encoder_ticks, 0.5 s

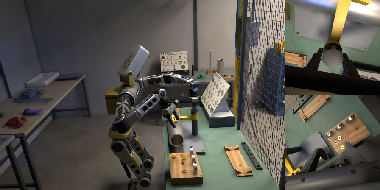R joints 93 83 -68 125 -91 92 61, 392 -340 1099, 41 0 -91, -31 -94 -14, 68. L joints 98 1 -93 57 -82 91 59, 527 -17 1019, 1 0 -100, -7 100 0, 51. Torso joints 422. Base. Camera 416 -1629 1775, -15 92 -35, 99 13 -10
3103,2994,1279,3471,1010,3100,2745,68,3164,2062,985,2693,1118,3088,2723,51,422,0,0,2048

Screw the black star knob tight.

3104,2994,1279,3472,1010,3101,2746,68,3153,2060,1005,2690,1097,3104,2017,38,422,0,0,2048
